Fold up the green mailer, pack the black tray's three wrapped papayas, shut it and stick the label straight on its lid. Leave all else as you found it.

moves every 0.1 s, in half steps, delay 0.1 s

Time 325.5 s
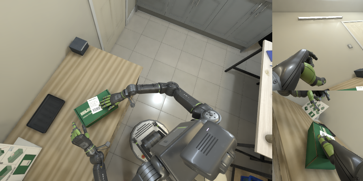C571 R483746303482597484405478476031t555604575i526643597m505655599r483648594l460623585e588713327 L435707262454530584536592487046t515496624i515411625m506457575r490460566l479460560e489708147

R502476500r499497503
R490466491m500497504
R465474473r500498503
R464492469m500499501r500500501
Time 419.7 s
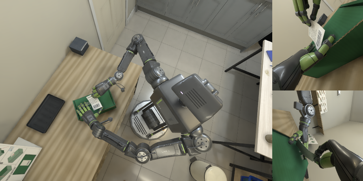C571 R448720313421557477476437427000t516542624i523552624m509551625r490543556l478542551e526691408 L437749281465593506550524417079t614443546i530350589m503346601r482355597l460377585e531700223

R500494502490494508500
R500494502487494509500
R500494502487492509500
R498492500487492509500
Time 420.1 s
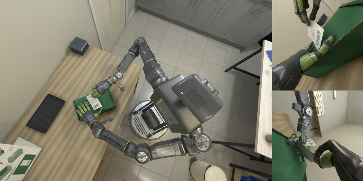C571 R448719314419550470483430431000t516542624i523552624m509551625r490543556l478542551e535704406 L437749281465593506550524417079t614443546i530350589m503346601r482355597l460377585e531700223

R500496500488494507500 L502516492
R507500498489502503500 L503500495494498499500
R513506499490510500500 L505484495500496492500
R516506500492514500500 L507474496503496488500t501498494i498503505m501500501
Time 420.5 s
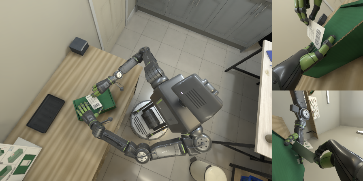C571 R448718314417543465487424437000t516542624i523552624m509551625r490543556l478542551e543717401 L438748281467594506551523417081t614446552i530350588m504348603r482355597l460377585e530698222

R518508500490516500500i498492497m496486491 L512470493508496485500t502498492m501499499
R520504501490516500500 L523470481510494484500t501497491m500496496e500482473
R520504503490516498500 L538476464511494482500t500500498m500499498e513482446
R518506500490516498500m498488493 L555480443512494482500t500501500i499501501e524488419
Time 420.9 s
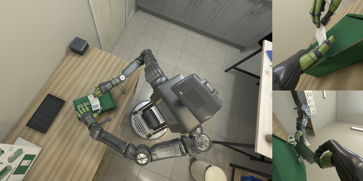C571 R451720314414542471480420443000t516542623i523553625m507551625r490543556l478542551e547720399 L440743279476597510556522420079t615445546i528353593m505347603r482355597l460377585e530696219

R516508500492514500500 L566484430514496483500t500501501e539498407
R511502498494508501500m500490495 L568486430512496484500i499501501
Rm503494497 L565488446510498486500t500500501i500502503
L559492469505498489500
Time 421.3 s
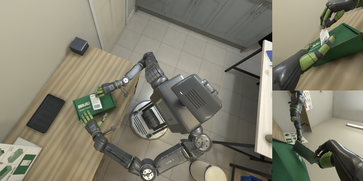C571 R454722315412541477474417451000t516542624i523553625m503550624r490543556l478542551e552724396 L453740266488598518562522425079t615445546i527354594m505347602r482355597l460377585e538694201

R501500502t500518492m499490494 L556496489502498490500i500502502
L562498501502500492500i500499498
L568498506501500494500i500499499
Rt500518493i498490496m502493496 L575500514499500496500i500501500e524486467
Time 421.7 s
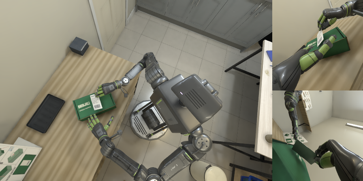C571 R453722315412541477474417451000t516542623i523553625m503550624r490543556l478542551e553724395 L468739262495598521565519426079t615445547i527356596m505347602r482355597l460377585e546694188

L571502519499502496500i500501502
L546502515
Rt498517493m499490495 L517500506
Li500499498
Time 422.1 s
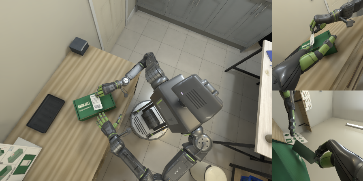C571 R454722315412541477474417451000t516542624i523554625m506551625r490543556l478542551e553724395 L479740266497598521565518426078t615445547i527356597m505347602r482355597l460377585e550693184

Li500497497
R502496499500500502500m501492495 Li500497496
R500492498496494507500e535546457
R496500501496490509500e567588403 Li500501501
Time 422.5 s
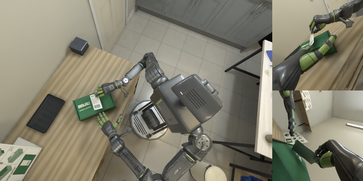C571 R453722315412541477474417451000t515542624i523553625m504550625r490543556l478542551e553725395 L479740266497598521565517426079t615445547i527355595m505347602r482355597l460377585e550693185

R490504506498490510500e570610348
R493506502498490510500e556606304 Li500502503
R501514496497490503500e533570331
R506516493e514528415 Li500501501
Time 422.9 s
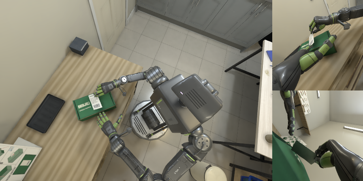C571 R451722316411534470484414452000t515542624i523553625m505551625r490543556l478542551e566745365 L479740266497598521565517426079t615445547i527355596m505347602r482355597l460377585e550693185

R505514497t497517492m501491495e506504483 Li500499498
R506512501e505498505 Li500497496
R506512501e504496507 Li500497496
R504512501e502498507 Li501497496
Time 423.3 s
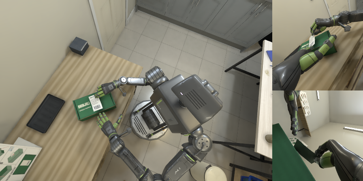C571 R452726315412533467485414452000t515542624i523553625m507551625r490543556l478542551e568749355 L479740266497598521565518426078t615445547i527357598m505347602r482355597l460377585e549693185

R502510499m498490494e503498505 Li501497496
R502510499e503498503
R502508500e503498503 Li500498497
Re501498502 Li500500499
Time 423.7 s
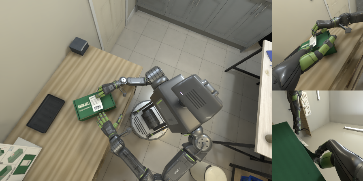C571 R452729315412533467485414452000t515541624i523552625m508550625r490543556l478542551e569748356 L479740265497598521565518426080t615445547i527354594m505347602r482355597l460377585e549693185

hold
Li500498497
hold
hold
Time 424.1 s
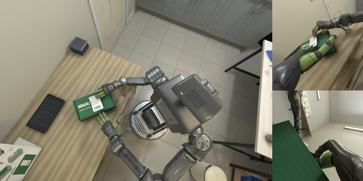C571 R452729315412533467485414452000t515541624i523552625m508550625r490543556l478542551e569748356 L479740266497598521565518426079t615445547i527356596m505347602r482355597l460377585e549693185

hold
R504496499
hold
hold
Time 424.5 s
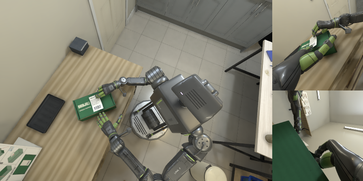C571 R452729315412533467485414452000t515541624i523552625m508550625r490543556l478542551e569748356 L479740266497598521565518426079t615445547i527355595m505347602r482355597l460377585e549693185

R504498501
hold
hold
R504498501501498502500e498498510
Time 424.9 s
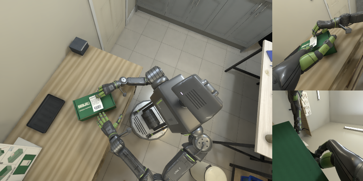C571 R452729315412533467485414452000t515541624i523552625m508550625r490543556l478542551e570748356 L479740266497598521565518426079t615445547i527355595m505347602r482355597l460377585e549693185

R503498503505496503500e495496519
R503498503507496504500e494494525
R503496503507498504500
R505496503507498504500e496492524
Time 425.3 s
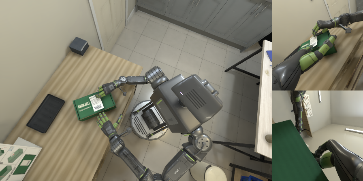C571 R453729316412533466488415448000t515541624i523552625m508550625r490543556l478542551e569747359 L479740266497598521565518426079t615445547i527355595m505347602r482355597l460377585e549693185

R505496503507496504500
hold
R502498500
hold
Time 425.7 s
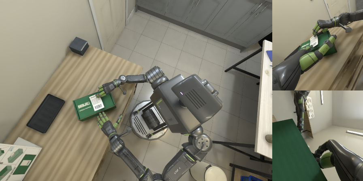C571 R453729316412533466491417445000t515541624i523552625m508550625r490543556l478542551e568746363 L479740266497598521565518426079t615445547i527355595m505347602r482355597l460377585e549693185

Rt498519492i499492496m497489494
L501498504
L492500531498500501500
Rt499519492i498494498 L482500557497502503500
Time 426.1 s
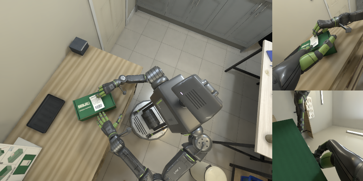C571 R453729316412533466491417445000t515541624i525552624m509550625r490543556l478542551e568746363 L478740268497598520564517426079t615445547i527355595m505347602r482355597l460377585e548693186

L479502563497502505500
L481504553497502505500
L488506534497504505500e479496528
L494510517497504505500
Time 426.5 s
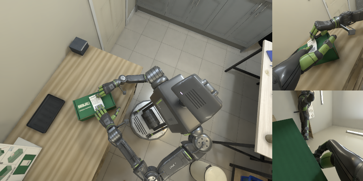C571 R453729317412533466491417445000t515541624i524552625m508550625r490543556l478542551e568746363 L474741279495598518563517424079t615445547i527355595m505347602r482355597l460377585e542693194

L497516505497502505500
Ri498492497 L497520503497502503500
L500520502
L502520500500500502500
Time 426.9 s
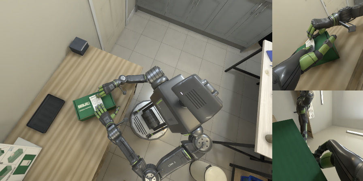C571 R453729316412533466491417445000t515541624i524552625m508550625r490543556l478542551e568746363 L473746280493598516560517422079t615445547i527354595m505347602r482355597l460377585e540695197

L502518499
L503516497m499501502
L502518499i500499498m499503505r501500501
R502498500 L502520499m498503505r501502504
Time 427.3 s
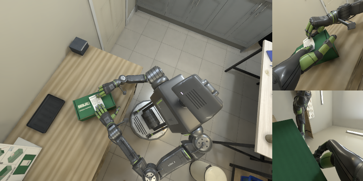C571 R453729316412532466491417445000t515541624i524552625m508550625r490543556l478542551e568746363 L473748281490598517560519422081t615445547i527354595m505343598r482354596l460377585e541696197

Li500497496m498507509r501504505
Lm497506508r501505506
Li501497495m497504505r500499499
Li500500499m497500500r500496495
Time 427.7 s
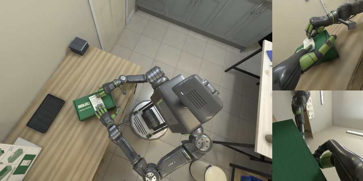C571 R453729316412532466491417445000t515541624i524552625m508550625r490543556l478542551e568746363 L472749281488598518560522423082t615445547i527352591m504344599r482354597l460377585e541698197

Li500501501m498497496
L503504497m498497495r499497495
L502496499i500497496m499498497r499497495
R502498499500504500500 L502496499i501497495m501499498r499498496
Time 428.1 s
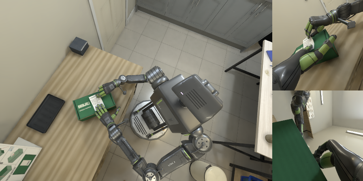C571 R453729316412533466491417445000t516541624i524552625m508550625r490543556l478542551e568746363 L473749281490598517560520423083t615445547i527353593m503340594r482351592l460377585e541697197

R506498499500506500500 Lm502499498r500499499l501501501
R508498500500506500500 Li500500499m502503505r500501501l501501502
R509496498500506500500 Li499500500m501507509r500500501
R507496498500506500500 Li500498497m500508511r500503503
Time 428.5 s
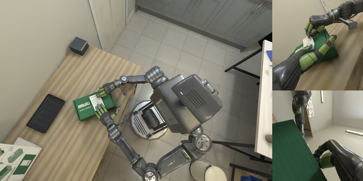C571 R454729317410533470488417446000t515541624i524552625m508550625r490543556l478542551e571746361 L473749281491598516560518422083t615445547i527353592m505341595r482350591l461377585e541697197

R506498499500506500500 Li500497495m500509511r500504505l499500500
R504498499e506498501 Li500498496m500509511r500500501l498498497
Re501498504 Li500500501m500509510r500497495l499498497
Lm499509510r500497495l500498497
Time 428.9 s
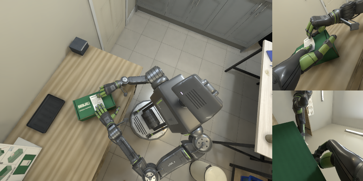C571 R454729317410533472486417446000t515541624i524552625m508550625r490543556l478542551e572746361 L472748281490598517560519422082t615445547i527352592m505344598r482353595l460377585e541697197

Li500501501r500497495l500497497
Li500503504m499509510
L503512495497500497500i500504504r500498497
L501518494494500499500r500498498l500502502
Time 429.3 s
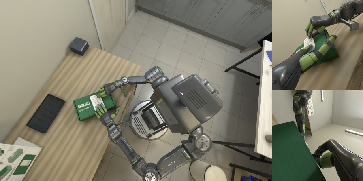C571 R454729317410533472486417446000t515541624i524552625m508550625r490543556l478542551e572745361 L472748281490598517560520422080t615445547i527355595m504344598r482352595l460375582e541697197

L501522494494502501500i500502502
L503524495i499503504m499509510r499498497
L503522495493500496500r500502502
Li499503504m499509510r500503504
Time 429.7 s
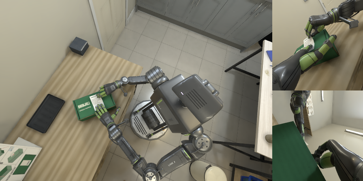C571 R454729317410533472487417446000t515541624i524552625m508550625r490543556l478542551e571745361 L472749281487598517558522422082t615445547i527354593m504342596r482351593l460377585e541698197

Li500504505r500504505
Lm500509510r501506507
Rt500514494i498494497m497491495 Li500505506
R500496498t500505498i499498499m499497498 Li500505506m500508510r501507508
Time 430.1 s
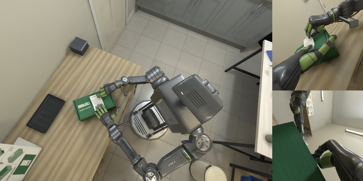C571 R454729317410533472487417446000t515541624i524552625m508550625r490543556l478542551e572745361 L472749281486597518558522422081t615445547i527354594m504343597r482353595l460377585e541698197

R501494496t500499500i500501500m501501500 Li500505507m500507509r501509509
R501492496t500497500i500503500m501503500 Li500506507r501509510
R499492496t500495500i501505500m501505500 Li500508509m500509510
R499494496t499490500i500509500m500512500r500498503l501498503 Li500505505m500509510
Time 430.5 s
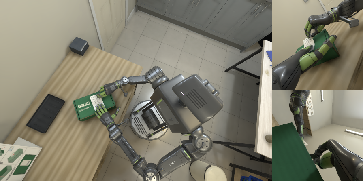C571 R454728316410533472487417446002t516538624i524555625m509554625r490543556l478542551e571745363 L472749281486597518558523422080t615445547i527355596m504344598r482355597l460377585e541698197

R499494496t499489500m499509500r500499503l501497504 Li500505505m500509510
Rt499491500r500498507l500499504 Lm500509510r500506506
R500496498t499494500m498501500r500500504l500499502 Li500506506r500505505
Rr500500502l500500502 Li499506507r500504504
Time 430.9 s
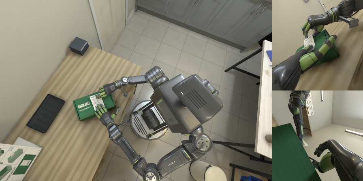C571 R454727315410533472487417446020t516528624i524562625m508562625r490541561l478540555e570745363 L472749281485597518558523422080t615445547i527356596m505344599r482355597l460377585e541698197

Rt498498501r500500502 Lm499509510r500505505
Rt498500501l500500502
Rr500500502 Li499507507
Rt498502500r500500502l501500502 Li499507508r500505506
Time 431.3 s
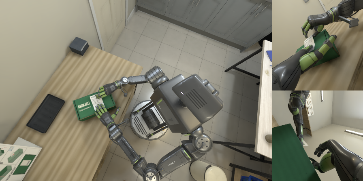C571 R454727315410533472487417446022t515526625i524562625m507562625r490541564l478540557e570745363 L472749281485597518558523422080t615445547i527356596m504344599r482355597l460377585e541698197

R498498508t498503500 Lr501506506
R497498514r500499501 Li499508508m500509510r501506507
R495496519t497502499r500499501l500500501 Li500505505
R495496521l500499501 Li500503503m501509510r502505506
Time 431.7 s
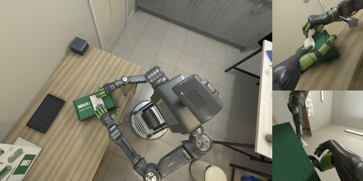C571 R454727317410533472487417446018t518530625i524562625m507562625r490541566l479540559e570745364 L472749281485597518558523422080t615445547i527356597m504344599r482355597l460377585e541698197

R496496524t493500499 Li500504505
R495494528 Li500505506r501505505
R497496520t500501500 Lm500509510r500503503
R496496516 L505522495i499503504m499509510r499502502
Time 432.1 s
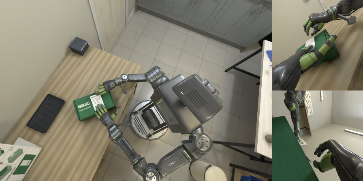C571 R453726322410533472487417446018t513530624i524562625m507562625r490540566l479539560e570745364 L472749281485597518558523422080t615445547i527356596m505344599r483355597l460377585e541698197

R498498508e499498506 Li499502502r499503503
Re499498504 Li499500500m499509510r499504504
Li500497495r500505505
Lr500506506
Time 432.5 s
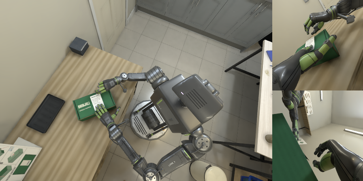C571 R453726324410533472487417446016t514531624i524562625m507562625r490540566l479539560e570744365 L472749281486597518558523422081t615445547i526354594m504343598r482354596l460377585e542699197

Lr501506507
Li501497495m500509510r501505506
R499500498 Li502497495r501504505
R497502497 Lr501504506
Li502497495m500509510
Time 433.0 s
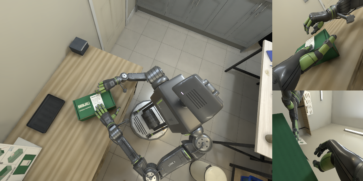C571 R453726323410533472487417446016t515531624i524562625m507562625r490540566l479539560e570744365 L472749281485597517558523422082t615445547i527353593m504343597r482353595l460377585e542699197

Lr501507508
Lr500505506
Li499499499r499503504
R496488509502496500500t500487500i500513500m500513500 Li499500500m499509510
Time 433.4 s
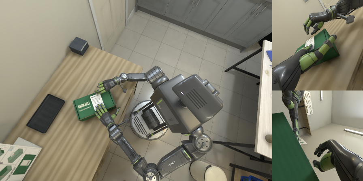C571 R452727323410533472487417446016t515531624i524562625m507562625r490540566l479539560e570744365 L472750281485597517558522422083t615445547i529352591m505342596r483353595l460377585e542698197

R488470526502488500500t500475501i500523501m500521501 Li499501501m499509510r498502502
R482460539500480500500t500476500i500524500m500522500 L502508499i499503503m499508510r498499498
R479458542498478500500m500515500e454480555 L502492499494500490500i499505507m499507509r498497495
R480456540498480500500e452478552 L504476501495500488500i498508509r499497495
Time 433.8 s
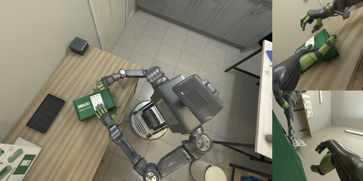C571 R451721328412533465491417444057t514510625i524583626m507582626r490540566l479539560e565742372 L472749281486598517558522422082t615445547i527353592m504342596r482353594l460377585e541698197

R482454541500480500500e452476546 L504464501496498491500i499508509m500508509
R484452541500480500500e451476540 L502464507499498494500i499503503m501508509r501498497
R484454539500480500500e448474537 L500470516i501498498m501502503r501498498
R489464530500484502500 L494482532i501496496m500497497r501499499
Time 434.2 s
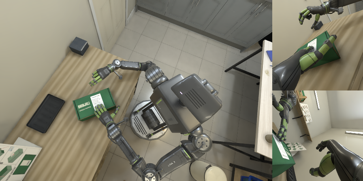C571 R446712337419533451500417444069t514505624i524589625m507589625r490540566l479539560e554737382 L472744281491598516560518422074t615445547i526361601m504351606r481352594l460377585e540694197

R496480516 L485492546m500496495r501500500
L484502539i500498498m500497496r500502503e478496538
L495512519m500498498
L501518502
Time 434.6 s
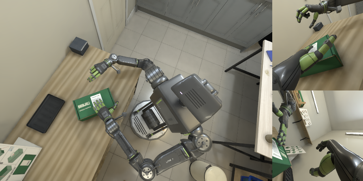C571 R444708341422532446504417445070t514505624i524589625m507589625r490540566l479539560e549735386 L469743290492598515560517422078t615445547i527356597m504347603r482352594l460377585e535693205

R503498497 L503522497
L503522497r500500499
L502520499
L503520497r500499498
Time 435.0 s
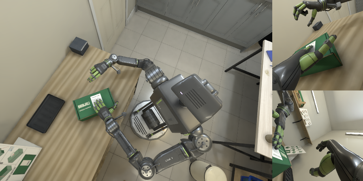C571 R445708340422532446504417445070t514505624i524589625m507589625r490540566l479539560e549735386 L469747290491598516560518422080t615445547i527356597m504344599r482354596l460377585e536696205

L504524493496500499500i500499499r500497495
L504524493i500498497m500504504
L503520495495500497500i501498496m500506507r500497495
Li501497495m500509511r499497495
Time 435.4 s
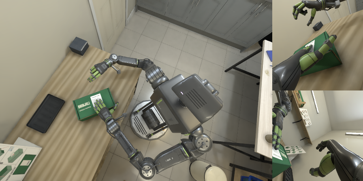C571 R445708341422532446504417445070t514505624i524589625m507589625r490540566l479539560e549735385 L469749289489598517560521422082t615445547i527353593m505341595r482352593l460377585e537698204

Lm499509511
Li501497495m499509511r498497495
Li501497495r498497495
Li500497495m498509511r498497495
L503502497i500498498r499498497
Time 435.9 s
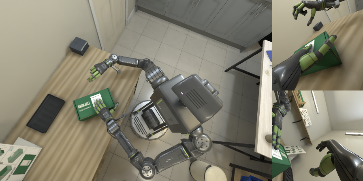C571 R445708341422532446504417445070t514505624i524589625m507589625r490540566l479539560e549735385 L469749289488598518559521422084t615445547i528351590m504341594r481350590l460377585e537698204

L502486499i499501502m498509511r501501501
L500476502i499503505r501502504
L499472504i499505507m499509510r502504506
L497476512i500503504m500509509r501505506
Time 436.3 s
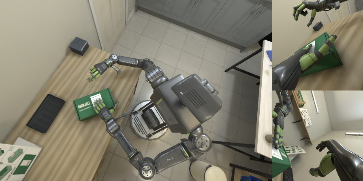C571 R444708341422532446504417445070t514505624i524589625m507589625r490540566l479539560e549735385 L469747290489598516560519422081t615445547i527352591m503346601r481350591l460377585e536696204

L493482521i500502502m502506506
L489490530i500502502m502498499r500502502
L485496537m502494494e482492541
L488504532m500493492
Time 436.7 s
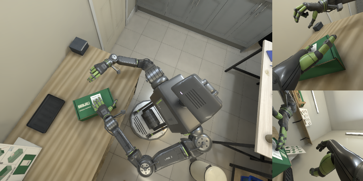C571 R444708341422532446504417445070t514505624i524589625m507589625r490540566l479539560e549735385 L466743295491598515560517422076t615445547i527356596m505351607r482355597l460377585e532694211

L494514515m500496496
L502522500m499499499
L503522497
L503524495500502502500m499501500
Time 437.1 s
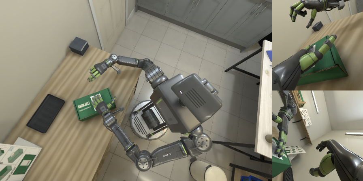C571 R444708341422532446504417445070t514505624i524589625m507589625r490540566l479539560e549735385 L465746298491598515560517422079t615445547i527357597m505344600r482355597l460377585e532695214

L504530493m499503503r500501502
L504528493494500499500i500503503m499507508r501503504
L504522493i500506507r501507508
Li501506508r501505506
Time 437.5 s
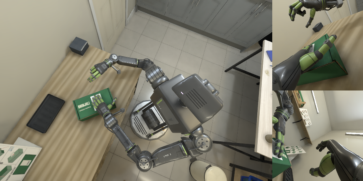C571 R445708341422532446504417445070t514505624i524589625m507589625r490540566l479539560e549735385 L465749298487598517559522422082t615445547i527353592m504342595r482352593l460377585e533698213

Li501506507r501506507
Li501507508r501507508
L506520493i501508509
Li501508509m499507509r501508509
Li501509509r500508509
Lm499507509r500509509
